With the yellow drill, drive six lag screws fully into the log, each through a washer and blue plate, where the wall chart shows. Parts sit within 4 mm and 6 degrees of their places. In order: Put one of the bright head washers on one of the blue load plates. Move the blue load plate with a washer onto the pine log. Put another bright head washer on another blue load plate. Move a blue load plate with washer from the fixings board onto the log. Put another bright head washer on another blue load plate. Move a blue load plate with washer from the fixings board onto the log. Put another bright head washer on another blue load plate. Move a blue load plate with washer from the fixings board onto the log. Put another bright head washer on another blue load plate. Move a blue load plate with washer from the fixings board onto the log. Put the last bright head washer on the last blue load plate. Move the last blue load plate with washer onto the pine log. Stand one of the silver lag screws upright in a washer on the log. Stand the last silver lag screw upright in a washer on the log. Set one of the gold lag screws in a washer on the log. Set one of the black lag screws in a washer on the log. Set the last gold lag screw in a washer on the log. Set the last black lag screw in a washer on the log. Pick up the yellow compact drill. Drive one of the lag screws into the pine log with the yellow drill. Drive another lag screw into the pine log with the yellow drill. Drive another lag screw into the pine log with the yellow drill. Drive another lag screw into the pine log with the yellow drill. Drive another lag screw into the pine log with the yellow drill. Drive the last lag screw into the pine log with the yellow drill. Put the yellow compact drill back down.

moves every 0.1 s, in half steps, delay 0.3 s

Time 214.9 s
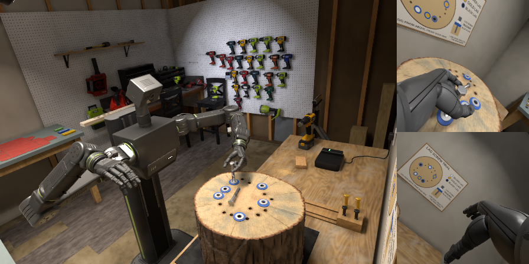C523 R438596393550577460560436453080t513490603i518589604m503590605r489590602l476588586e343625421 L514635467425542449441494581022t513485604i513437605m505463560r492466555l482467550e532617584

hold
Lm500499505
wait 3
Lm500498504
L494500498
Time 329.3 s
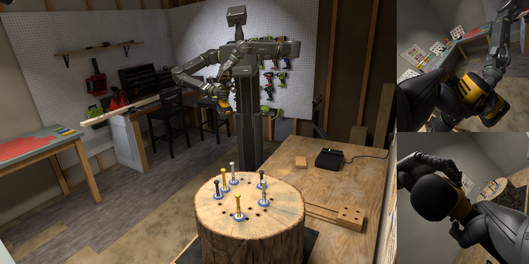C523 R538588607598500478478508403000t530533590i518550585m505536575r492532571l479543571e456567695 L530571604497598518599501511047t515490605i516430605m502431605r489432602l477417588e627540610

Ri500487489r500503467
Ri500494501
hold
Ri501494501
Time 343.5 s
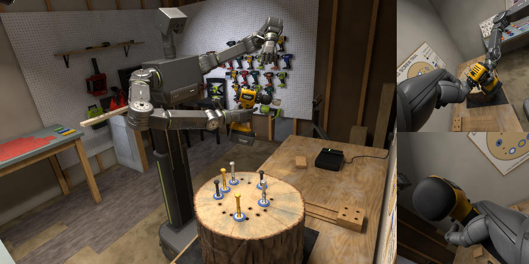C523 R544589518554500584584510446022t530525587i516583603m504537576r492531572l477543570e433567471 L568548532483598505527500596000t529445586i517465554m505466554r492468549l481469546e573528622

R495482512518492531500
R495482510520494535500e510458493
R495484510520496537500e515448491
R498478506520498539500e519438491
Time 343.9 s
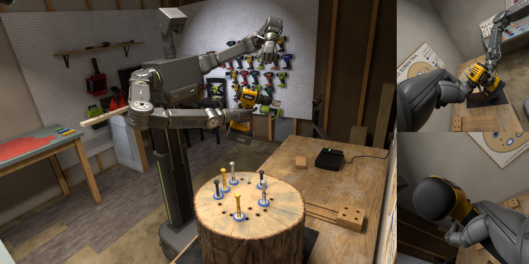C523 R544588520552497586583525451022t530525587i516583603m504537576r492531572l477543570e433566471 L568548532483598505527500596000t529445586i517465554m505466554r492468549l481469546e573528622

R496482504520500541500e516448495
R496484500517504543500e512448495
R494486498515508543500e510452497
R494488494513512543500e512456499
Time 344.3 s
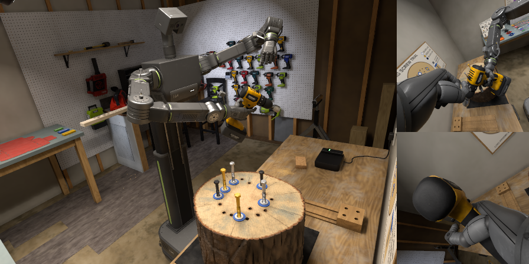C523 R544586521550495586578546457022t530525587i516583603m504537576r492531572l477543570e435561470 L568548532483598505527500596000t529445586i517465554m505466554r492468549l481469546e573528622

R492488494513514543500e508460498
R493488492514518541500i501497499e510456499
R491490491514520541500i502498499e510460501 L494502504
R491490487512522541500i503497499e508458500 L484516507492498500500
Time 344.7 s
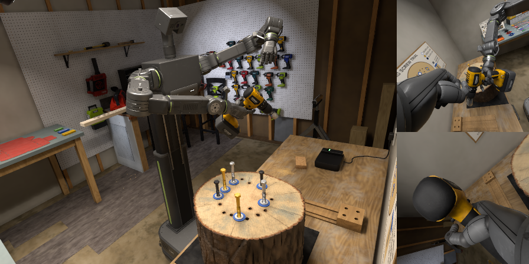C523 R544585519556499583560570461022t530525587i516583603m504537576r492531572l477543570e436552470 L568548532483598505527500596000t529445586i517465554m505466554r492468549l481469546e573527623

R489490485512524541500i503493500e510460503 L471536514484496499500
R487490483510526539500i502490501m499498468e508460502 L452564523474492500500
R487490481508530539500i501491502m500496473e512460505 L440584530466490500500
R485488479506532536500e510462505 L428600534458488501500
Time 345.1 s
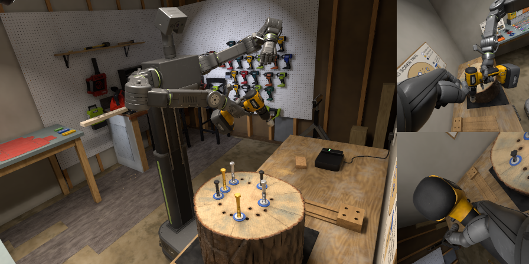C523 R543585516565504576538584462021t530526587i518582601m504537576r492532572l477544570e436547469 L566551532483599502526503596000t529445586i517465554m505466554r492468549l481469546e573529625

R485486477506534534500i498501501e508460504 L422610537454488501500
R484486473506536532500i497499502e506464504 L418616537452488503500
R482486471506536532500i496498502e510462507 L416614537452488503500
R482486473504534528500i497494502m500495478e510466507 L422602533456490503500
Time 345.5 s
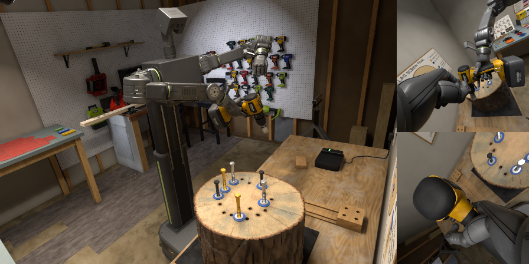C523 R542585513574513566518591462020t530526587i519580602m505537576r492532572l477544570e436543470 L558564535484597483521520596000t529445586i517465554m505466554r492468549l481469546e573536637

R483486475503530524500i498491502e510468507 L428588530462492502500
R485486479503528520500i500488502e510474507 L434578526468494502500e484562533
R485486479501526518500e510476507 L439570522472496502500e483578523
R485486481501524516500e510478507 L443564517474496500500e481586517
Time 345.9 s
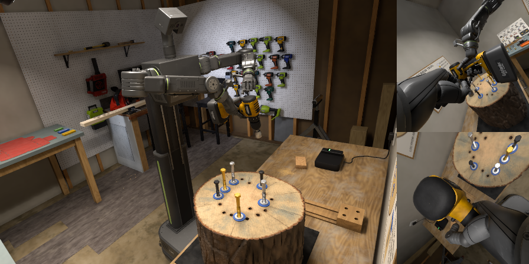C523 R540583507584523549495593465022t530526587i515584602m505537577r492532572l477544570e435536470 L545585540487588455513546588000t529445586i517465554m505466554r492468549l481469546e568548653

R485486483501522516500e510478505 L445562513474496500500e477594515
R485486483501522516500e510480505 L443562511474494500500e469602514
R481482479501528516500e508478506 L430572502470492500500
R478478473501536518500e507472508 L410580491468490500500
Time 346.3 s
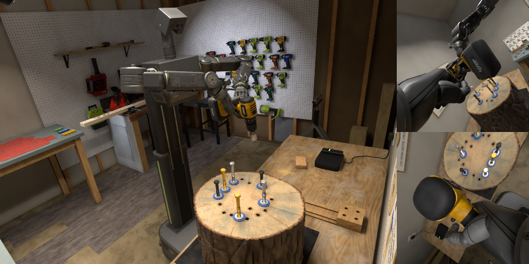C523 R539583503588528538485593467021t530526587i516582602m505537577r492532572l477544570e435534471 L537594542488581443511558581000t529445586i517465554m505466554r492468549l481469546e565558656

R474474466501542518500e506470508 L396578472468490500500
R472472464501546516500e507466510 L389568453472490500500
R470470464501546514500e505468510 L386550433478492501500
R468470464501548512500e505470510 L387536419484494501500
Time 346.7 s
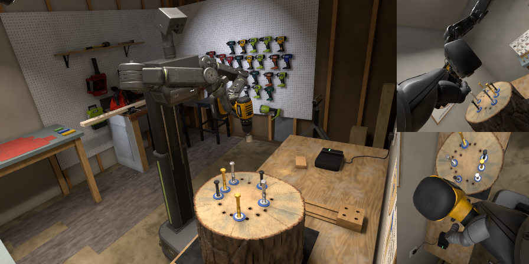C523 R537580497592534520472592472021t530526587i516582602m505537577r492532572l477544570e434530471 L523608539490569428507573568000t529445586i517465554m505466554r492468549l481469546e554587657

R468466462499548512500e505470510 L391524415488496499500
R468466464499546510500e505472510 L399516418492498500500
R472466470500542508500e505474510 L416510433494498500500
R477474479500534506500e506480508 L435506450496500500500
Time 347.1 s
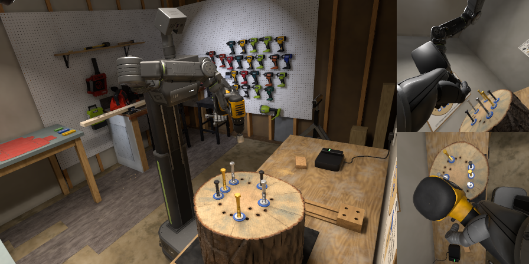C523 R533577491593538498463590480020t530526587i516582602m505537577r492532572l477544570e434526472 L508614528493561421504580560000t529445586i517465554m505466554r492468549l481469546e540606649

R485490489500522504500e508492504 L462500472
R490512497e512504501 L487492487
R494534504e512516497 L502486498
R496552504e514524495 L510482503
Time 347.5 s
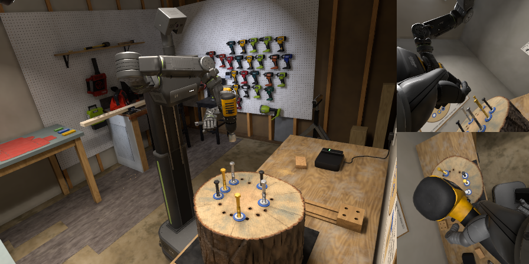C523 R529573484589539477457590487020t530526587i516582602m505537577r492532572l477544570e433523474 L495616516494558419503582558000t529445586i517465554m505466554r492468549l481469546e529617635

R496562506e518530495 L514478503
R496566506e516534493 L514476503
R494562506e518532495 L514476503498500498500
R494554506e518528497 L512480503
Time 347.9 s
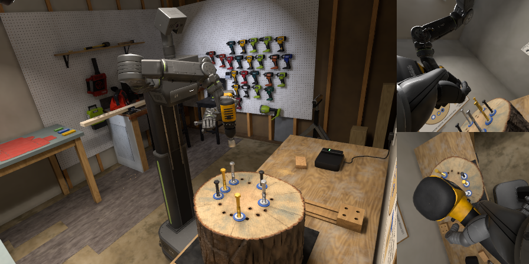C523 R529580483588538474457590488020t530526587i516582602m505537577r492532572l477544570e435525473 L495614515494558419504582558000t529445586i517465554m505466554r492468549l481469546e530617631

R494542506e510522497 L510484503
R494528506e508516498 L506488504
R494514508e508508500
R494502506e506498502 L500494504
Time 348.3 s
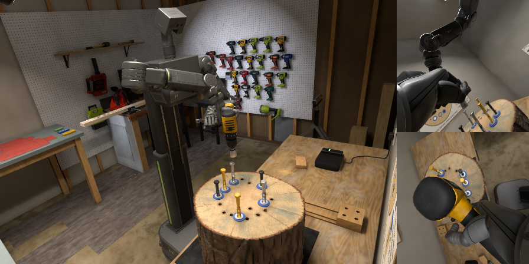C523 R529592483589538474457590487020t530526587i516582602m505537577r492532572l477544570e438531472 L498611514494558418504582557000t529445586i517465554m505466554r492468549l481469546e535615630

hold
R494494506
hold
R496492506506500506500
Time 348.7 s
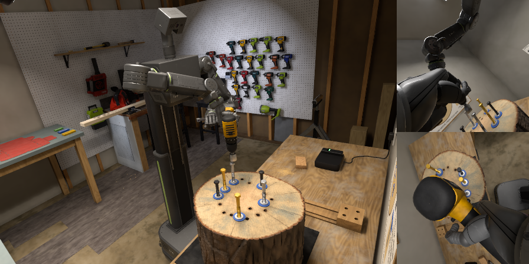C523 R529595483588538474457590487020t530526587i516582602m505537577r492532572l477544570e438533471 L498610514495557418504582557000t529445586i517465554m505466554r492468549l481469546e536615630

R496492506507500508500
hold
hold
hold
hold
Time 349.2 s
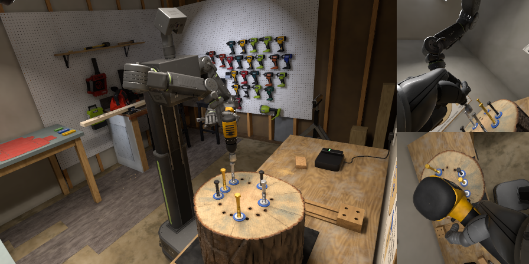C523 R529595483588540474456589488020t530526587i516582602m505537577r492532572l477544570e438532472 L498610514495557418504582557000t529445586i517465554m505466554r492468549l481469546e536615630

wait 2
L500498504
hold
R494492504506500504500
L500498506
hold
R496492506
hold
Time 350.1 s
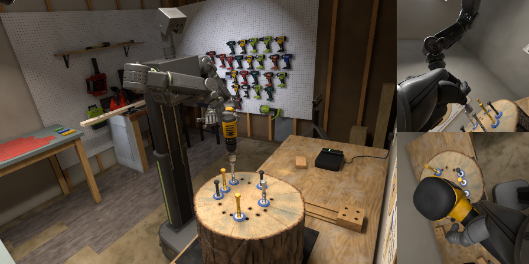C523 R529595483588541475456589489020t530526587i516582602m505537577r492532572l477544570e438532472 L499610514495557418504582557000t529445586i517465554m505466554r492468549l481469546e536615630

R494494506 L500500504
R490498507502500504500 L500504504
R488500507500500504500 L502508504
R490504507 L502510504
R494504506 L502510504
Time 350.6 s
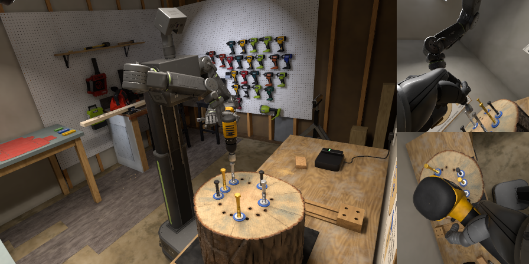C523 R528596483588541475456589489020t530526587i516582602m505537577r492532572l477544570e438532472 L499610514495557418504582557000t529445586i517465554m505466554r492468549l481469546e536615630

R496506506 L502512504
R496506506 L504512504
L504510502
R494500506
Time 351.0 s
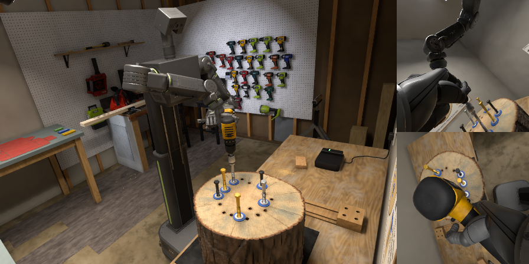C523 R528597484588540474456589488020t530526587i516582602m505537577r492532572l477544570e438533471 L500612514495557418504582557000t529445586i517465554m505466554r492468549l481469546e535615632

hold
L500500504
hold
hold
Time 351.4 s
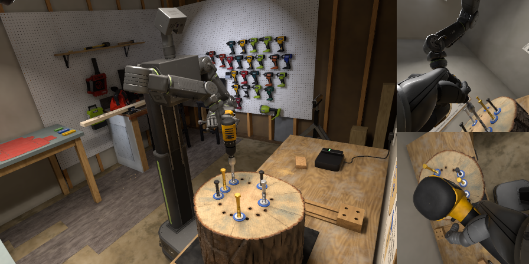C523 R528599483588540474456589488020t530526587i516582602m505537577r492532572l477544570e439534471 L500614514495557418504582557000t529445586i517465554m505466554r492468549l482469546e534616632

R494492508t496540484i502475496m500496480r500502472l505489471
Rt498537495i501449463m500497475r500501476l505488473
R491492509t496538494i500459441m500498473r499502475l504488471 Ll500499500
Rt495545486i498473447m500499471r499502473l504489469
R491494509t493553479i498484457m499500470r499504472l503490467
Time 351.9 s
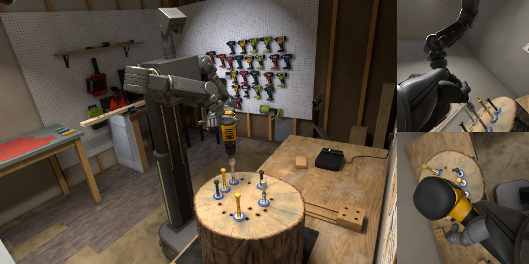C523 R528599483588540473456589488015t531522591i518564597m505538577r492532572l477544570e439534471 L500614514495557418504582557000t529445586i517465554m505466554r492468549l482469546e533616632

R491496509t494552479i497485457m499501469r499503471
Rm499501468r500503470l503491467
R492496507t495547479m499500467r500503469
R492500507t495545480i496485457m499500466r500503468 L498502504l501501501
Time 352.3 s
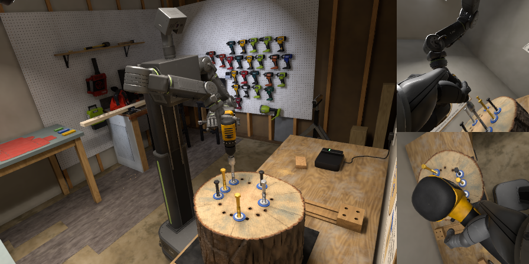C523 R528599484588540473456589489011t529521596i519553586m504537576r491532572l477544570e439534471 L500614514495557418504582557000t529445586i517465554m505466554r492468549l482468545e533616632

R492504507t494547477m499500465r500503467 L498506504
R490510505t495544478 L498506504
R490510503t497542479 L498504504
R490512503t497543478
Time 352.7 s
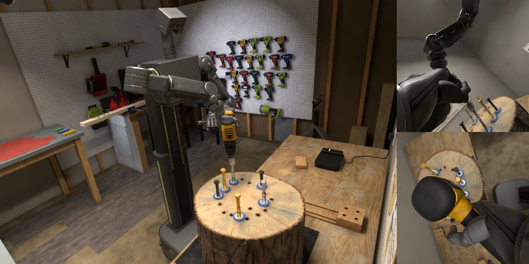C523 R528600484588540473456589489006t529526595i519553586m504537576r492531572l477544570e439535471 L500615514495557418504582557000t529445586i517465554m505466554r492468549l482469546e533616633

R490516499t497542479 L500500502l499500500
R490522495t497541480i495486457 L500500500
R490524493 L500502498
R491526491r499503467l504491467
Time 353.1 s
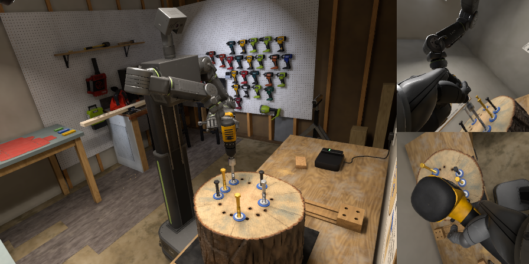C523 R528601485588540473456589488005t529527594i520553586m504536576r492531572l477544570e439536471 L500615515495557418504582557000t529445586i517465554m505466554r492468549l482469546e532616633

R491528489 L500504494
R489528487 L500506492
R489526487 L500508492
R489524489 L500508492
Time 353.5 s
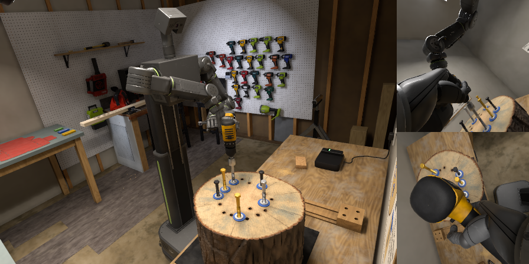C523 R528602485587541472454588486005t529526594i520552586m504536576r492531571l477544570e441537471 L500615516495557418504582557000t529445586i517465554m505466554r492468549l482469546e532616633

R489524489i495487457m500501466r500503467 L500506494
R489522489 L502506494l500499499
R489522489 L502508492
R489524487 L502508492
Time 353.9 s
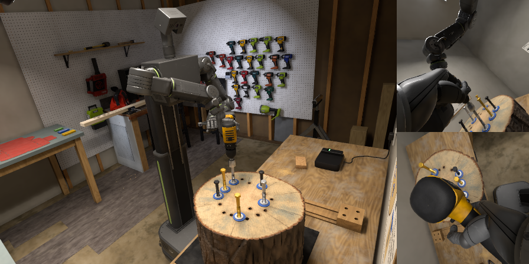C523 R528604485587542473454588486005t529526594i520552586m504536576r491531571l477543570e441537471 L500617516496557418505582557000t529445586i517465554m505466554r492468549l482469546e530617633

R489520489 L502506494
R487518491 L504508496
R486514493e488508497 L504510498l500501501
R486512495i496487457e488506497 L506512498
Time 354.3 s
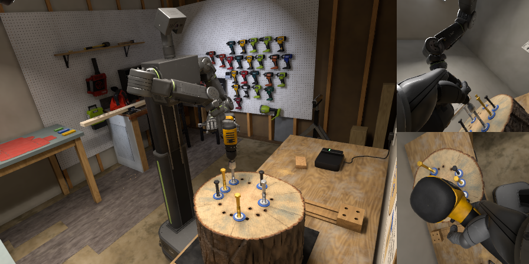C523 R528606485587543474453587487005t529526594i520552586m504536576r492531571l477544570e441539471 L500618515496557418505582557000t529445586i517465554m505466554r492468549l482468545e529618634

R488510497e490506497 L508514500
R488506499e490506497 L508514500l499500501
R488504501l504492467e490508497 L510514503
R488502501e490506497 L512514503
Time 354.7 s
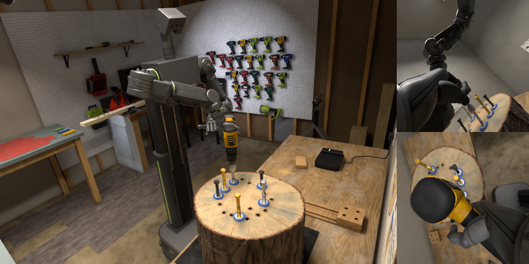C523 R528609484587543476453588487005t529526594i519552586m504536576r492531571l477544569e441539471 L499620515497557418506582557000t529445586i517465554m505466554r492468549l482469546e527619634

R488500501e490506497 L512514503
R488498503e492504498 L514516503
R488496503e490502497 L516516503
R488496503e490504497 L518518503
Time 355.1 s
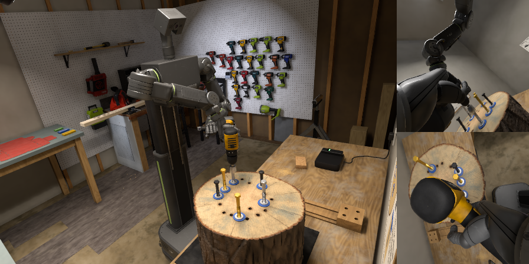C523 R528611484588543478454588486005t529526594i519552586m504536576r492531571l477544569e442541471 L498622514498558418506582557000t529445586i517465554m505466554r492468549l482468546e525619635

R490498505r500503467e492500498 L506516502499506510500
R490498505e498502500 L502512502e488504503
R488494503e490498497 L508508502
R492498506m499501466e492500498 L506506504
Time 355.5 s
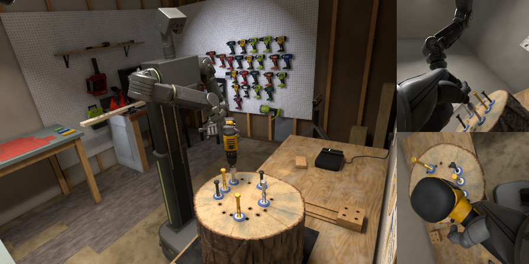C523 R528612484587542476454588487005t528526594i519552586m504536576r492531571l477544569e442542471 L499625515498558418506582557000t529445586i517465554m505466554r492468549l482468546e521620636

Re496500500 L504506502e500502498
R490496505 Ll500500499
R490498505l503492467 L506506504
L506506504
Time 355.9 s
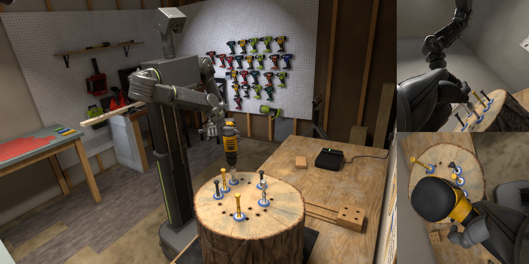C523 R528612484588541475455588487005t529526594i519552586m504536576r492531571l477544569e442542471 L499626514497558418505582557000t529445586i517465554m505466554r492468549l482468546e519620637

R490498505 L504506504
R488498503i496486457l504490468e490496497 L512504505
Rl504491468e496502500 L510506503
R490498503 L508506502
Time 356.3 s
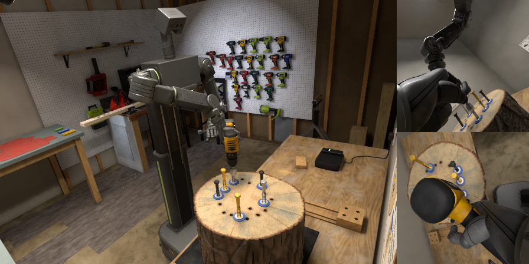C523 R528613484588541476455588487005t528526594i519552586m504536576r492531571l477544569e442543471 L499627514497558418505582557000t529445586i517465554m505466554r492468549l482468545e518621637

R488498503l504491467 Ll499501501
Rm500501466l504491468 L512506503
R488500503 L512506503
R486498503t498542480l505489468
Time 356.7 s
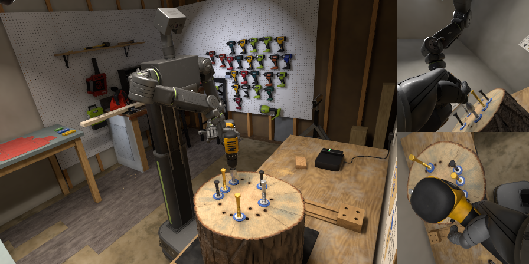C523 R528614484588541476455588487005t528526594i519552586m504536576r492531571l477544569e442543471 L499628514497558418506582557000t529445586i517465554m505466554r492468549l482468545e516621637

R488498505i495486457l505491467 L514506505
R488498503l506490468 L516506503l499499501
R486498503t498542479l505491468 L516506503
R488496503 L512506503
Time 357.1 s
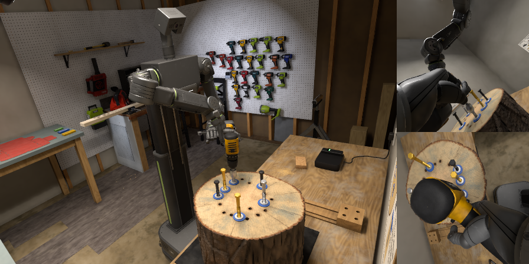C523 R528615484588542477455588486005t528526594i519552586m504536576r492531571l476544569e443544471 L498629514497558418506582557000t529445586i517465554m505466554r492468549l482469546e514621637

R486498503l505491467 L516506503l499500500
R488498503t498542479l505491468 L514506503
R488496503t496543479l505492467e490498497
R490496503t497543479l505491467e490500497 L516506505
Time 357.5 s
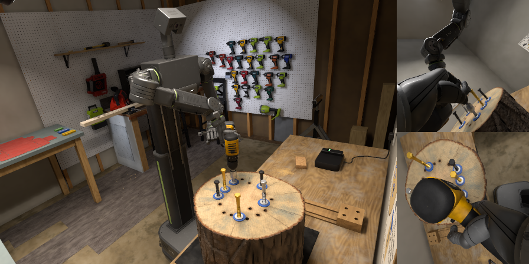C523 R528617484588542477454588486005t529526594i520552586m504536576r492531571l476544569e443545471 L499630514498558418506582558000t529445586i517465554m505466554r492468549l482468546e512622637

R488498505t497543478l505491468e496500500
Rt498541480i495486457l505492467e490498497 L508504502
Rt498542480l505491468 L516504503
R488492505 L516504505
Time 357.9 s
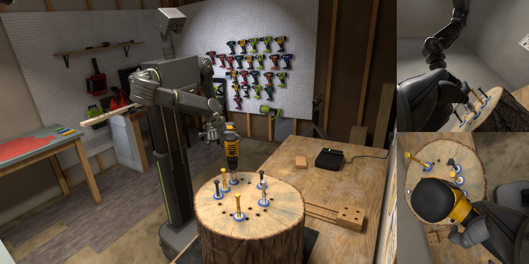C523 R528618484588542477454588486005t527526594i520552586m504536576r492531571l476544569e443545471 L499631514498558418506582557000t529445586i517465554m505466554r492468549l482468546e511622638

R490494507t497542480m499501466l505492467
Rt498542480
Rl505492468
Rt497542480l505491468
